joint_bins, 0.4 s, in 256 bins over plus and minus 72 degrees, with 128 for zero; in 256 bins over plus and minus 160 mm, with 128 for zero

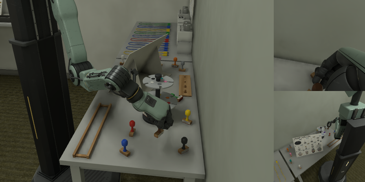R joints 25 18 96 33 -88 -18, 634 -98 124, -4 34 -94, 99 12 0, 17, tips 19 37 148, 31 73 150, 8 73 149, -13 50 69. Torso joints 688. Base. Camera 1007 -879 728, -46 75 -47, 86 52 0

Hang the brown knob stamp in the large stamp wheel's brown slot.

127 129 127 129 127 125 5 128 128 128 128 128 128 128 128 128 128 129 128 128 128 128 128
